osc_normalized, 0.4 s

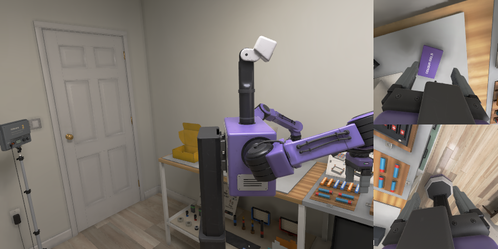R 476 -21 191, 0 0 -100, 0 -100 0, 84. L 478 674 69, 8 4 -100, 49 -87 0, 84. Base. Camera -74 -961 655, -13 97 -20, 99 12 -6

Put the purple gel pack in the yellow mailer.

[0.000, 0.000, 0.000, 0.000, 0.000, 0.000, -0.79, -0.016, 0.086, -0.217, 0.003, -0.004, -0.036, -0.80, 0.000, 0.000, 0.000]
